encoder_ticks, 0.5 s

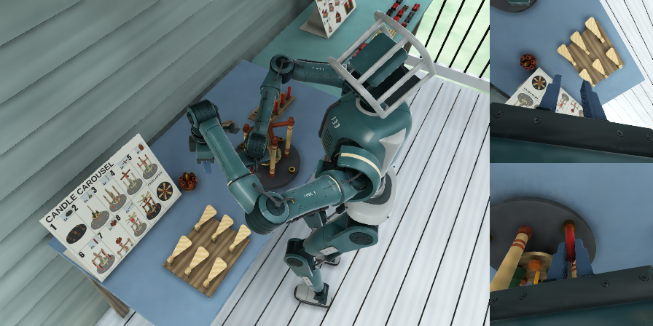R joints 95 -8 -109 89 88 -84 150, 384 72 86, 15 -21 -97, 81 59 0, 13. L joints 121 54 -96 92 -71 108 -118, 449 297 353, 0 0 -100, -37 93 0, 32. Torso joints 407. Base. Camera 120 934 1249, 20 -59 -78, -95 -32 0
3132,1962,811,3056,3050,1097,3752,13,3421,2660,956,3097,1244,3278,705,32,407,0,0,2048

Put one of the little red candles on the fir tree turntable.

3121,1958,800,3054,3035,1108,3760,0,3421,2660,956,3097,1244,3278,705,32,407,0,0,2048
